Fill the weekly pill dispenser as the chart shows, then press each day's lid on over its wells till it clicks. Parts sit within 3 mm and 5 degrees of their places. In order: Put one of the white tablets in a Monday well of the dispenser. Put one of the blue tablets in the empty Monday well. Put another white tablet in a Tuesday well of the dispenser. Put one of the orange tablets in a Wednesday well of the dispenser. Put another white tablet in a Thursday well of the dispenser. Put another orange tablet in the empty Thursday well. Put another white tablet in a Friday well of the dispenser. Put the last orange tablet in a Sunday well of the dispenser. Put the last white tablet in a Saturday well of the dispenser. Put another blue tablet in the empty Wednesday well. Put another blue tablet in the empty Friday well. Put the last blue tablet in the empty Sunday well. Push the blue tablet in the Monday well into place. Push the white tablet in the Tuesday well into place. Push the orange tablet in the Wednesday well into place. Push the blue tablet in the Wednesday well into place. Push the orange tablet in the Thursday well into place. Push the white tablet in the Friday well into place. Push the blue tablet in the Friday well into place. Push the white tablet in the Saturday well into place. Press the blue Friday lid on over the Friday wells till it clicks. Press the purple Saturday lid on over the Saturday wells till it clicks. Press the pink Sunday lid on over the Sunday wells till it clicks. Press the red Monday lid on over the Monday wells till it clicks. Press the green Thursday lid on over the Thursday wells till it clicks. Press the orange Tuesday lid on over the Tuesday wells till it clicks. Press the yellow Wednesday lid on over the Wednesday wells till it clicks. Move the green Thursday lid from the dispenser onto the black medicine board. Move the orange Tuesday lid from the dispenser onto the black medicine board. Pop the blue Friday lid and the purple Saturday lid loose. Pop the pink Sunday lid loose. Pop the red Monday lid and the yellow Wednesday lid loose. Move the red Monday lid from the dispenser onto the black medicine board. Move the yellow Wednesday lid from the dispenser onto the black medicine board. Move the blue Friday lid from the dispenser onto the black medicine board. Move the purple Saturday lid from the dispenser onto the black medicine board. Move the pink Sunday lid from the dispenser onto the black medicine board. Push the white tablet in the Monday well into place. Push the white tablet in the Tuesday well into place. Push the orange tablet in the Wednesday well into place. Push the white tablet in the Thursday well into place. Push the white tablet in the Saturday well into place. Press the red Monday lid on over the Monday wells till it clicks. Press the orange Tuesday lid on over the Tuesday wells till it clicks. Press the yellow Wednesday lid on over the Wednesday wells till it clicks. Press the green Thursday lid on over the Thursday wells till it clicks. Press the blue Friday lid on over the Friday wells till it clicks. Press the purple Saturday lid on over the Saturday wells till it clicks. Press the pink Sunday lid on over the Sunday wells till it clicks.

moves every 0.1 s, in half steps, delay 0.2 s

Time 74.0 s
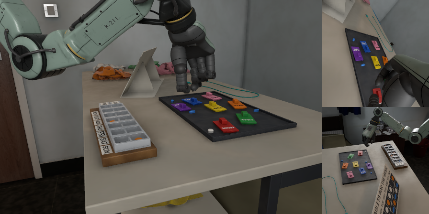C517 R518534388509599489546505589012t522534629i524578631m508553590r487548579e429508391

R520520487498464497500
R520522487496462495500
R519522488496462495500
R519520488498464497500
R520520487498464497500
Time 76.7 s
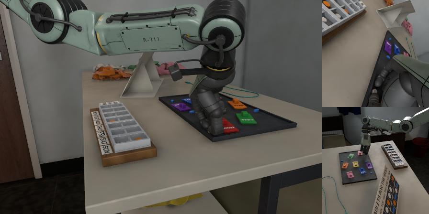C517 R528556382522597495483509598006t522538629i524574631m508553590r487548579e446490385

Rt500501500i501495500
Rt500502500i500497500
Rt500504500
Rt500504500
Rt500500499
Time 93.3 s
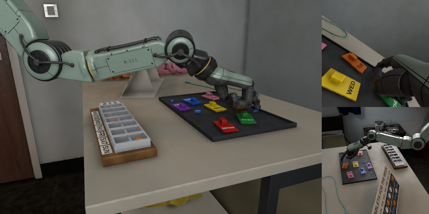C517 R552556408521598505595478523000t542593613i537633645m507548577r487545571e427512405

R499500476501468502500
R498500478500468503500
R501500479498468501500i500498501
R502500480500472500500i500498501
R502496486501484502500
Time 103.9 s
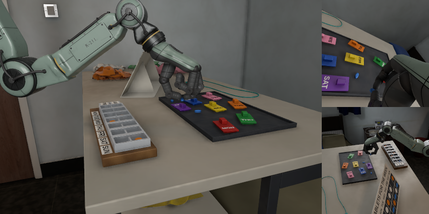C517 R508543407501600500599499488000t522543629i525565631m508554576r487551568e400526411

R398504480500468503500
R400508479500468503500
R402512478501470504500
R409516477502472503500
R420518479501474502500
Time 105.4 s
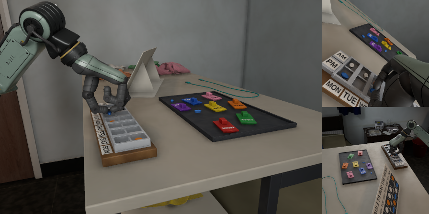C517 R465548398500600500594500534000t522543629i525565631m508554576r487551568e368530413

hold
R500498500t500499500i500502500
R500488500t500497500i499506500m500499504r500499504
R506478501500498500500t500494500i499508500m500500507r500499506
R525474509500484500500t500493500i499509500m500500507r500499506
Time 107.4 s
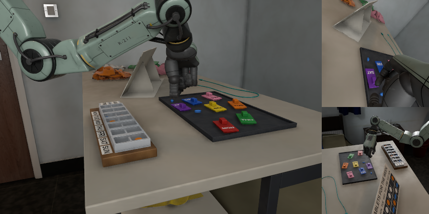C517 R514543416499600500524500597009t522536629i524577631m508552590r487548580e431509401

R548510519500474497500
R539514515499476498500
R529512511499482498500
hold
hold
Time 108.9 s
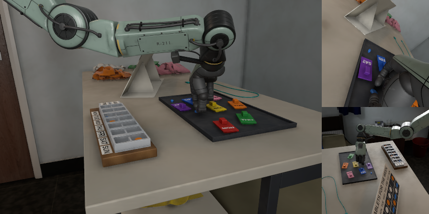C517 R527556420500600500499500600009t522536629i524577631m508552590r487548580e447493402

hold
hold
Rt500503500i500496500
Rt500504500i500495500
Ri500495500
Rt500502500i500494500
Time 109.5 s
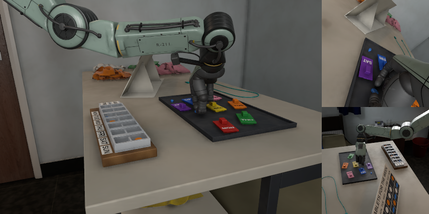C517 R527556420500600500499500600006t522538629i524574631m508552590r487548580e447493402

Ri501494500
Rt500502500i501494500
Rt500503500i501494500
Rt500504500
Rt500500499i500499499
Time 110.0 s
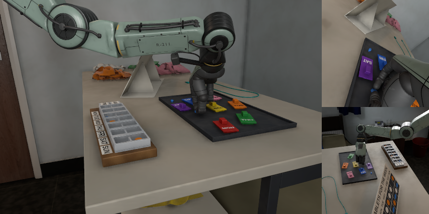C517 R527556420500600500499500600000t522541629i525566631m508552590r487548580e447493402

Rt500503498i500497497m500500498r500500499
Rt501503498i501496497m500500496r500500496
Rt501505498i501496498
R500494500i501495498m500500496r500500496
R499484498t501506498m500500496r500500497
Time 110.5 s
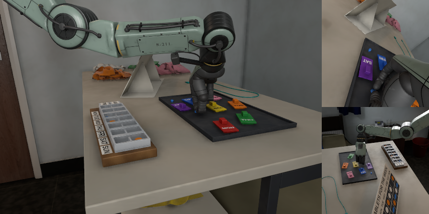C517 R527556420500600500499500600000t522542629i525565631m508552586r487548576e447493402

R492474493500506500500i501494497m500500496r500500497
R480472480500516500500m500500496r500500497
R470472468500524500500m500500496r500501497
R460474458501530502500
R453476453501534502500m500500497r500501497
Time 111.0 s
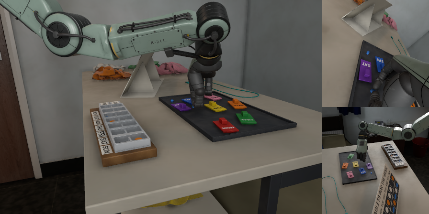C517 R523550416500600500510500599000t522542629i525565631m508552580r487549572e440500400

R448480449501536502500
R447482448500538500500m500501498r500501498
R445486446500538500500
R444490447501538502500m500502498r500502499
R444492450500538503500
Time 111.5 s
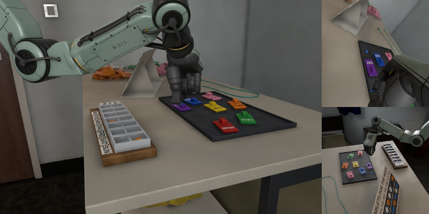C517 R507544401501600500546499589000t522542629i525565631m508553577r487550568e422514397

R444496450498538501500
R441500450500538500500
R438502452501538502500
R437504455500536503500
R438508459498536501500
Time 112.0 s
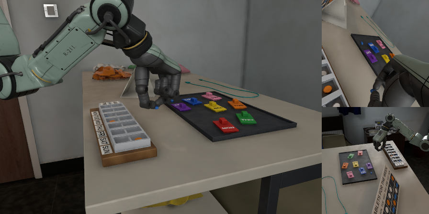C517 R490543388501600501575499566000t522542629i525565631m508555575r487552568e403523397

R438514462498538501500
R437518465498536501500
R444518473498530501500
R454516480500524503500
R474510490498514501500
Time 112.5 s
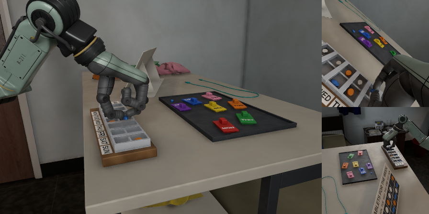C517 R474547379500600500593499538000t522542629i525565631m508555575r487552568e384529403

R492504496500506500500
hold
hold
R504504502498498501500t501505498i501496498
R504508502t500502499i500498499
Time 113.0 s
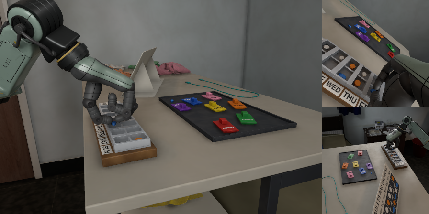C517 R472548378500600500594500534000t522542629i525565631m508555575r487552568e381530405

R503506500500500500500t500499500i500501500
R503500500
R500488500t500498500
R501478504t500497500i499506500m500499505r500498504
R507472525500500497500t500494500i499509500m500498508r500497507
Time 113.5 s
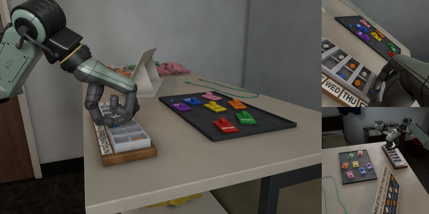C517 R472548378500600500594500534000t522541629i525565631m508555575r487552568e381529405

R512470549502500496500t500494500i498510499m500498509r500497508
R519472574502500493500t500496500m500499508r500499507
R524474590504500492500t500499500m500500506r500500505
R528478598504500492500t500502499
R527482600505500491500
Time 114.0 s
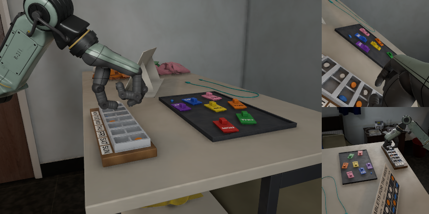C517 R477541393505600501594495534011t522535629i523576630m508552587r487549578e381530408

R527486600504500489500t500501500m500500501
R528488598504500489500
R527490600505500491500
R527496600505498491500
R526502592505498491500
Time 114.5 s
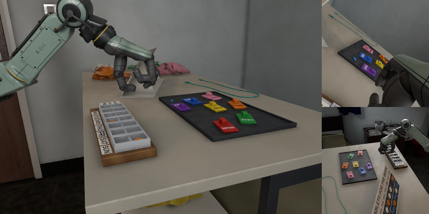C517 R485537421513599504593486533009t522536629i523577630m508552589r487549579e379530412

R524506580504500492500
R518510559502500493500
R511512540504500495500
R505508519
hold
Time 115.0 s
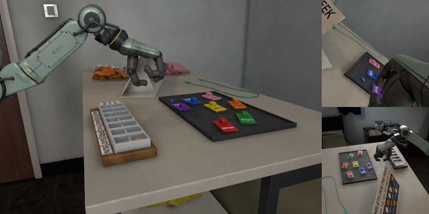C517 R491538440519598507592480533009t522536629i523577630m508552589r487549579e379530414

hold
hold
hold
Rt505502501i499504503m500500502
Rt529516503i497526510m499501517r500499508
Rt551536494i502561507m496535554r498510540
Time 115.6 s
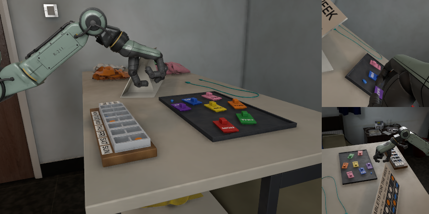C517 R491539441519598508592479533009t523536629i523578631m508552590r487549579e379530414

Rt552556478i509575492m497597552r494559563
Rt528564463i509565476m499621516r491612537
Rt495556463i509531482m501591483r493613495
R500500500t483535476i505511490
Rt488514491i504500500m500507494
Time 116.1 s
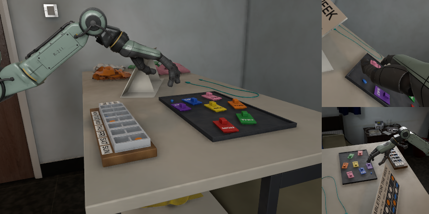C517 R491539441519598508592479533039t582609598i530666621m505669636r478650636e379530414

Rt496497505i503492507m500471517r501493505
Rt495486515i503481516m501405515r504436527
Rt485478520i503476518m501377468r508384499
Rt476477516i502475516m501408434r508391448
Rt479485509m501465440r500439431
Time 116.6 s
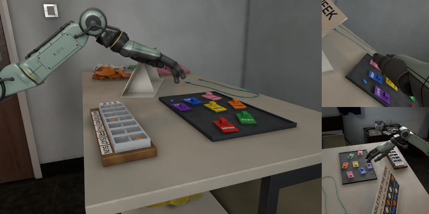C517 R491539441519598508592479533000t559606607i537646637m506561625r489577636e379530414

Rt487492503r500487456
Rt495496501i499496502m500500492r502501483
Rt499497502m500501494r501501493
R500514500t500498501
R500540500499500498500m500501497
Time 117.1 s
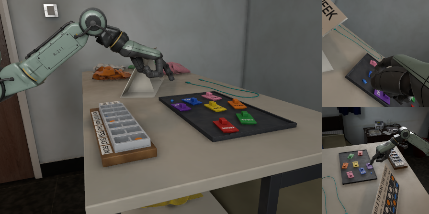C517 R491539441519598508592479533000t541595613i537633645m507547580r487545572e379530414

R499560498
R499564498
R500554500
R500538500
R500524500
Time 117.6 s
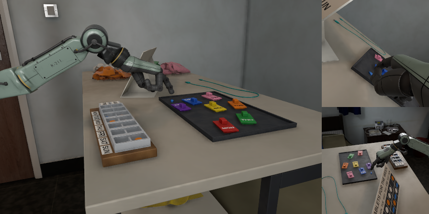C517 R491553441520598507592479533000t541594613i537632645m507548577r487545571e373530413

R500516500
R504508499500496500500
R511504501498492501500
R520504502498488501500i501498501
R522504503498486501500i501497501
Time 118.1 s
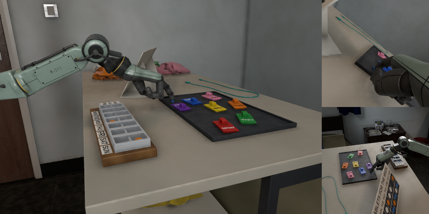C517 R492556441520598508591478536000t541594613i537634644m507548577r487545571e373530413

R521502504500486503500
R520502502500488503500
R521504504498488501500i500497501
R521504504498486501500
R522504503498486501500i499497502
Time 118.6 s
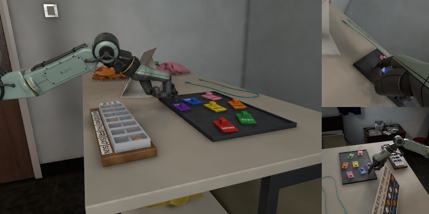C517 R499556442519598510585478548000t541594613i538633645m507548577r487545571e381530414

R522504503500486503500
R521502504500486503500i499496502
R521504504498488501500i499497501
R516502505498490501500i499496501
R508498501i500498500
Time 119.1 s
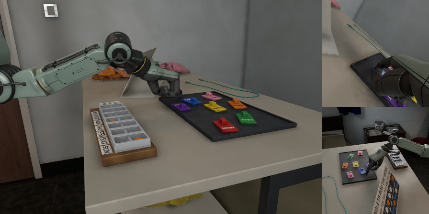C517 R504556443518597513579478557000t541594613i537632646m507548577r487545571e389528413

R503488500i500497501
R500476500
R506466508497504502500i500501500
R516464518495512506500
R526466530493518511500i500502499
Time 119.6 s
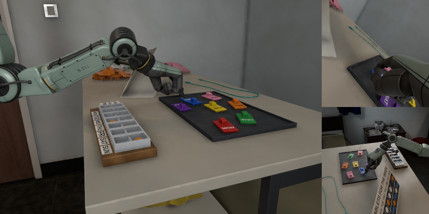C517 R505551444517598512578479558000t541594613i537629646m507548577r487545571e393528413

R534464540491522515500
R539462543492524516500
R540464542492524516500i500501500
R534474537493522513500
R526484530495516509500
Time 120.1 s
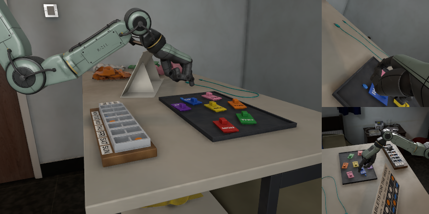C517 R515541454503600502592496540000t541594613i537632645m507548577r487545571e409522420

R518494519498510504500
hold
R501498502500500500500
hold
R500500500
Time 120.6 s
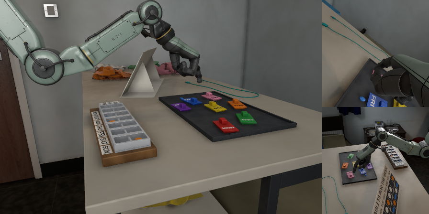C517 R518540458500600500594500534000t541594613i537632645m507548577r487545571e416519424

Rt500498502i499499500
Rt499481519i495498501m500500502
Rt492450535i489496503m501502506r500501503
Rt487420534i490495503m501502509r500502505
Rt483421517i491494502m501501507r500501505
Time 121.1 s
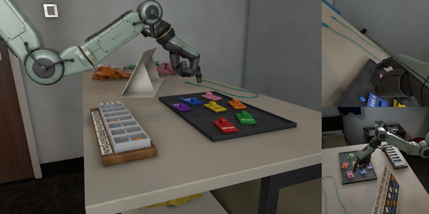C517 R518540458500600500594500534000t540575633i531631646m507549580r487545572e416519424

Rt485441501i493496501m500502506r500502505
Rt490468495m500503504r500502504
hold
Rm500501501
Rt499503500i499499500
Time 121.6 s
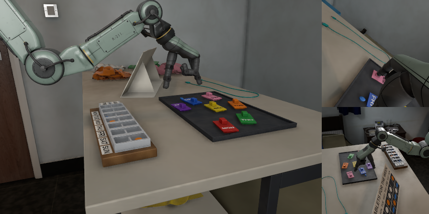C517 R518540458500600500594500534081t520489648i520625649m508552589r487548579e416519424

R500512500t500508501i499495501
R500526500t500510501i500493501
R500530500t500511500i500493500
R500524500t500511500i500494499
R497514500t500511500
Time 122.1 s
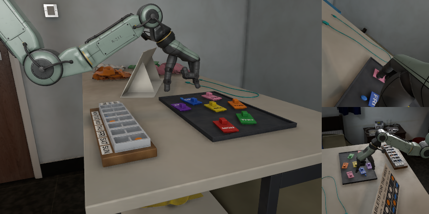C517 R518544458500600500594500534066t520499649i520614651m508553589r487549579e414519424

R497506500t500509499i500494499
Rt500510493i500493500
Rt501511485i500490496
Rt502510483i500490490
Rt501506487i501490485
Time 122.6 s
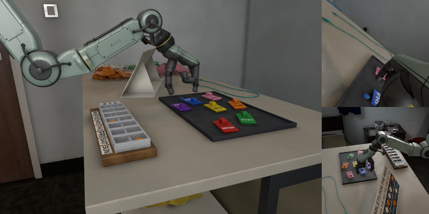C517 R518546458500600500594500534042t520517642i520602649m508553589r487549579e413520424

Rt501506493i502491484
Rt501507497i502491490
Rt501509499i502491496
Rt500508500i501490500
Rt500505500i501495500
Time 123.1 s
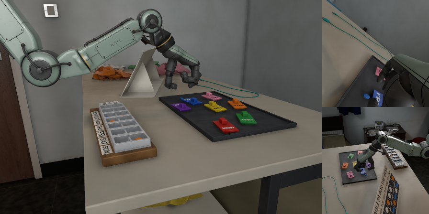C517 R518546458500600500594500534020t522530629i523584630m508553589r487549579e413520424

Rt500504500i501495500
Rt500498500i500499499
Rt500497499i500496499m500500498r500500499
Rt500498500i500498500m500500501r500500501
Rt500503500m500500501
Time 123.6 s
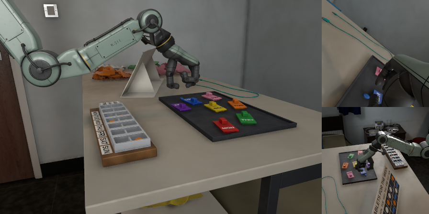C517 R518546458500600500594500534015t522532629i523578630m508552589r487549579e413520424

Rr500500501
Rt501500500
Rt500501499i500497499m500500499r500500498
Rt500501500i500499500m499500500r500500499
Rt500501500i500499500m500500499
R500508500500496500500i500501500m500500501r500500501
R501530502500486500500t500501500i500501500
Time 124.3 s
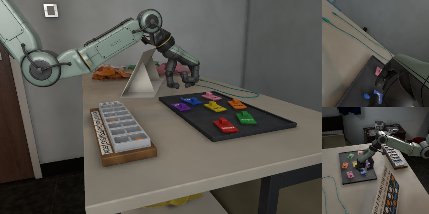C517 R518546458500600500594500534010t522535628i524576630m508552589r487549579e413520424

R500544500500482500500
R500540500
R500528500t500501500
R500516500
R500508500
